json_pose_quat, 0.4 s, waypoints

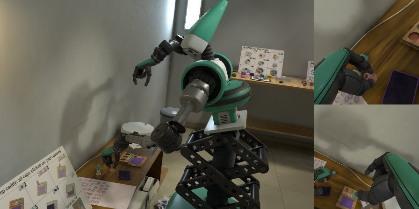R 444 26 481, -1 17 -99, 100 0 -1, 24, tips 15 19 125, 15 74 126, 7 43 74, -10 40 66, -22 39 60. L 509 170 59, -6 -11 -99, -95 30 2, 9, tips 15 -34 124, 24 -58 125, 7 -60 125, -10 -42 57, -22 -41 51. Base. Camera -69 1556 831, 25 -93 -27, -95 -29 10
{"right": {"position": [0.444, 0.026, 0.481], "rotation": [0.065, -0.705, -0.704, -0.057], "gripper": 0.024, "thumb": [0.015, 0.019, 0.125], "index": [0.015, 0.074, 0.126], "middle": [0.007, 0.043, 0.074], "ring": [-0.010, 0.040, 0.066], "little": [-0.022, 0.039, 0.060]}, "left": {"position": [0.509, 0.170, 0.059], "rotation": [0.054, 0.592, -0.804, 0.026], "gripper": 0.009, "thumb": [0.015, -0.034, 0.124], "index": [0.024, -0.058, 0.125], "middle": [0.007, -0.060, 0.125], "ring": [-0.010, -0.042, 0.057], "little": [-0.022, -0.041, 0.051]}, "base": [0.000, 0.000, 0.000]}

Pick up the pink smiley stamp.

{"right": {"position": [0.460, -0.005, 0.389], "rotation": [0.153, -0.693, -0.691, -0.135], "thumb": [0.015, 0.019, 0.124], "index": [0.016, 0.073, 0.125], "little": [-0.021, 0.039, 0.060]}, "left": {"position": [0.478, 0.119, 0.090], "rotation": [0.158, 0.631, -0.748, 0.129], "gripper": 0.000, "thumb": [0.016, -0.047, 0.120], "index": [0.022, -0.052, 0.123], "middle": [0.006, -0.054, 0.123], "ring": [-0.010, -0.044, 0.055], "little": [-0.021, -0.041, 0.051]}}
